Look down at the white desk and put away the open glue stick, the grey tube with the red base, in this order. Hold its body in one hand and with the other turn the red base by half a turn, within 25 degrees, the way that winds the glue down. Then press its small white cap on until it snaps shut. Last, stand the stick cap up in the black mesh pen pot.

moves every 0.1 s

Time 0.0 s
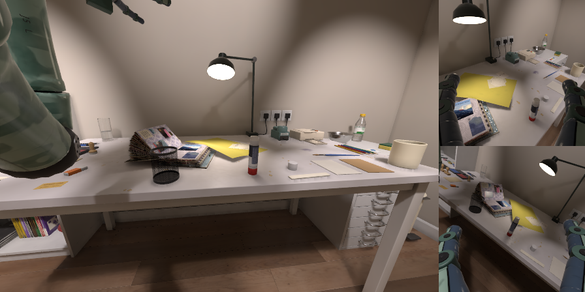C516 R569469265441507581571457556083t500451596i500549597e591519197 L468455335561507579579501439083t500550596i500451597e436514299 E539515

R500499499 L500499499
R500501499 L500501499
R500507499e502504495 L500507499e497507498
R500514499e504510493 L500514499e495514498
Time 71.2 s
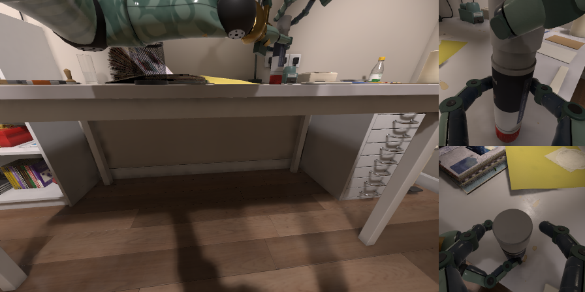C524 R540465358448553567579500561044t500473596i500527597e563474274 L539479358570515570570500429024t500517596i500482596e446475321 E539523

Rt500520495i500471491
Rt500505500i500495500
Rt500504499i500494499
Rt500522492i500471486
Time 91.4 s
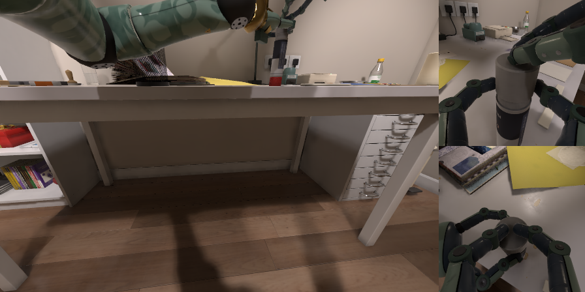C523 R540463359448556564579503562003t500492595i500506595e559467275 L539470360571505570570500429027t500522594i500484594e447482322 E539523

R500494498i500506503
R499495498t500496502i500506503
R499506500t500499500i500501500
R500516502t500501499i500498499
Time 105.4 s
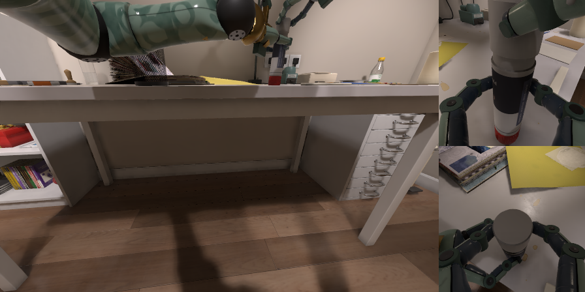C524 R539466358448554567579500561027t500482595i500520596e564474273 L538479358570514570570500429024t500517595i500482596e446480321 E539523

Ri500457464 Lt500468479i500541464
hold
Rt500531481i500458465
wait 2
L501505500
R500494496 L501506500
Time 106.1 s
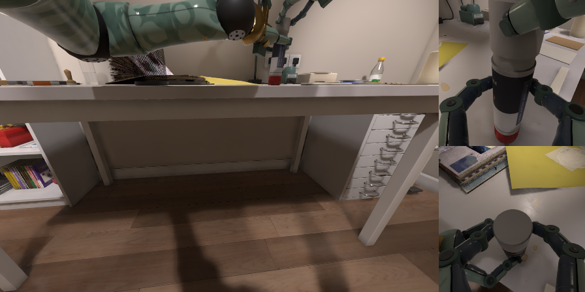C524 R539466358448553567579500561027t500482595i500520596e564474273 L538479358570514570570500429024t500517595i500482596e446480321 E539523

R500493496 L501507500
R500493496i500458466 L500507500
R501493496
hold
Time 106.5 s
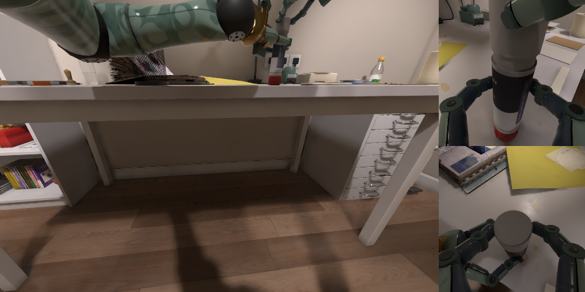C524 R539466357448553567579500561027t500482595i500520597e564474273 L538480358570514570570500429024t500517595i500482596e446480321 E539523

hold
Rt500530482i500458467
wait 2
R500498497 L501503499
R500501497 L500500498
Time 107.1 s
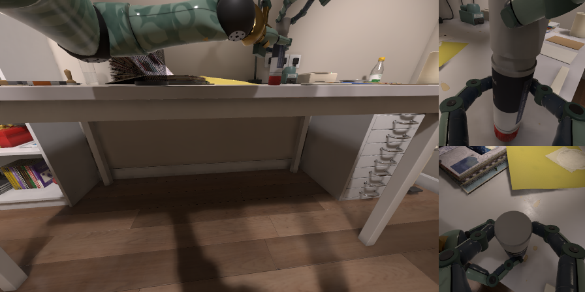C524 R539466357448553567579499562027t500482595i500520597e564474273 L538479358570515570570500429024t500517595i500482596e446480321 E539523

L500500498
hold
R500499498
hold
hold
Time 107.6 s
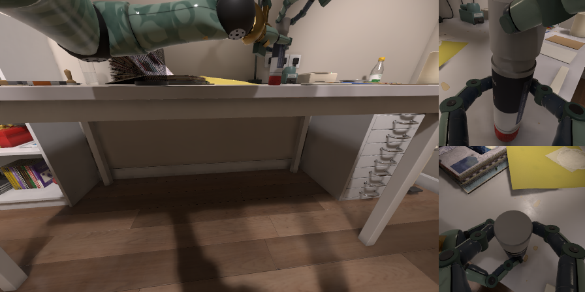C524 R539466358448553567579500561027t500482595i500520597e564474273 L538479358570515570570500429024t500517595i500482596e446480321 E539523

hold
R500499498
hold
hold
L501500499
R500499498
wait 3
Rt500523489i500466481 L500499498t500476487i500535478
Rt500507498i500488497 L500498497t500492498i500512497
Rt500499500i500501500 L501497497t500501500i500499500
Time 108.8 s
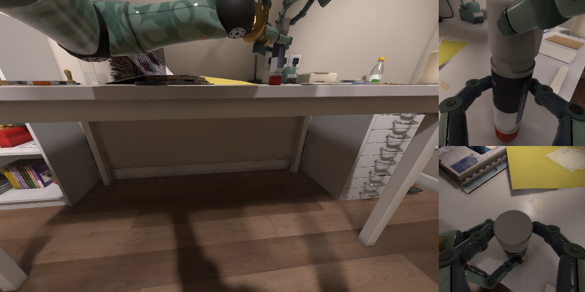C524 R539466358448553567579500561029t500481595i500521597e564474273 L538479358570515570570500429026t500518595i500481597e446479321 E539523

Rt500497500i500503500 Lt500503500i500498500
Rt500495500i500505500 Lt500505500i500497500
Rt500491501i500507500
Rt500493501i500505500 Li500497500
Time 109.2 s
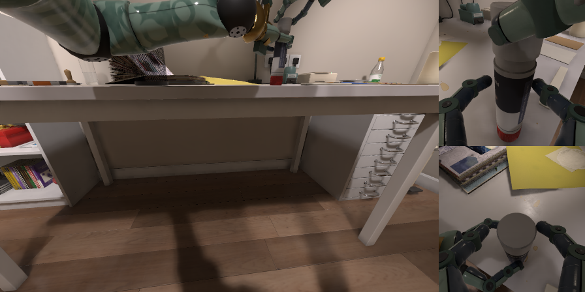C524 R539466358448553567579500561043t500473596i500527597e564474273 L539479358570515570570500429034t500522595i500478597e446479321 E539523

Lt500502501
Li500498500
Lt500502501
hold
R500494497499501500500
R501488497498502499500
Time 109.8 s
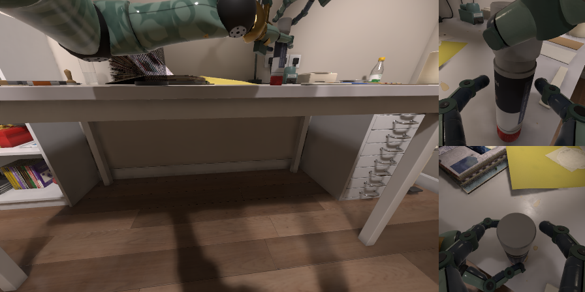C524 R539465357448554567579500561046t500471596i500528597e563473273 L539479358570515570570500429038t500525596i500476597e446479321 E539523

R501489497496504498500 L500500498
R501493498493506497500
R501495498492507496500
R500496498492507496500
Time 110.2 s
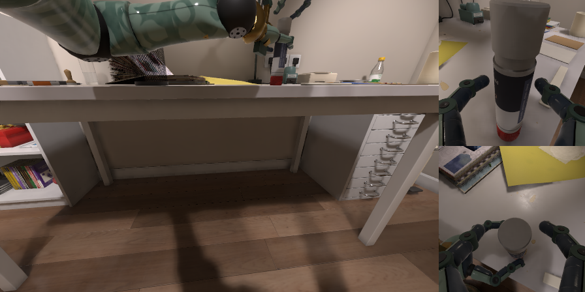C524 R539462357456562565584502555046t500471596i500528597e561466274 L539479358570515570570500429038t500525597i500476597e446479321 E539523

R500497498493506497500 L501499499
R500498498494505497500
R500498498495504497500
R500498497497503498500 L500500498
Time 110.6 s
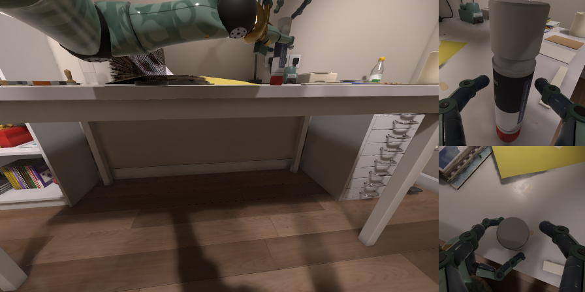C524 R540461358464570562588502548046t500471596i500528597e555458273 L539479358570515570570500429038t500525597i500476597e446479321 E539523

hold
R501499497
R500499497500500500500
hold
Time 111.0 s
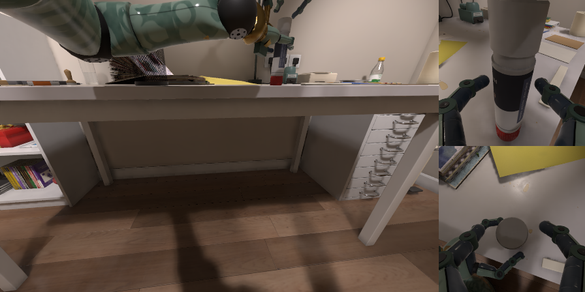C524 R540461358465570562588502547046t500471596i500528597e553456273 L539479358570515570570500429038t500525597i500476597e446480321 E539523

hold
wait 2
Rt500512500i500488500 Lt500495499i500507499
R500501496 Lt500483496i500524493
Rt500512500i500488500 Lt500491499i500512498
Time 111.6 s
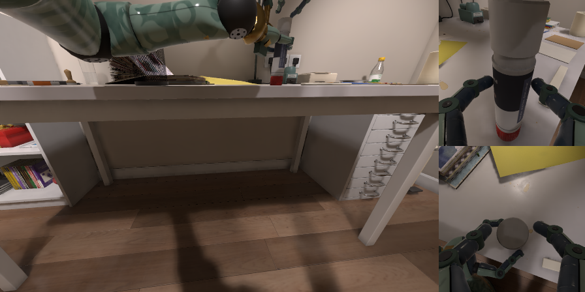C524 R540461358465571562588502547030t500480596i500521597e554457273 L539479358570515570570500429027t500520596i500482596e446480321 E539523

R500500497t500511500i500488500 Lt500503501i500496501
Rt500512496i500483494 Li500494501
Rt500504500i500496500 Lt500503500
Rt500510496i500485493 Lt500501500
